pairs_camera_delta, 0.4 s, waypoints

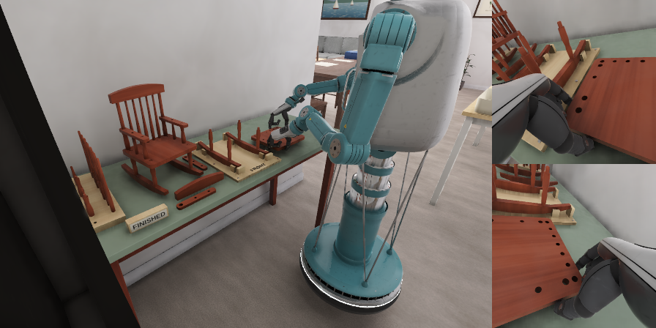R 166 -179 1361, -2 99 14, -100 -3 6, 37, tips 13 11 124, 15 83 125, 6 44 74. L 143 -73 1175, 0 63 78, 100 0 0, 38, tips 13 -11 124, 15 -83 125, 6 -44 75. Base. Camera 1260, 0 -87 -49

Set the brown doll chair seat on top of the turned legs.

R: position x=+0 y=+2 z=-3 rotation rx=-0.7 ry=-0.7 rz=-0.1 grip=-2 thumb thumb_x=+3 thumb_y=+1 thumb_z=+1 index index_x=+1 index_y=-2 index_z=+0 middle middle_x=+0 middle_y=+0 middle_z=+0 | L: position x=+1 y=-3 z=+3 rotation rx=+0.0 ry=+0.3 rz=-0.3 grip=-21 thumb thumb_x=+3 thumb_y=-16 thumb_z=-1 index index_x=+1 index_y=+16 index_z=-1 middle middle_x=+0 middle_y=+0 middle_z=-3 | base forward=+0 left=+0 turn_left=+0.0
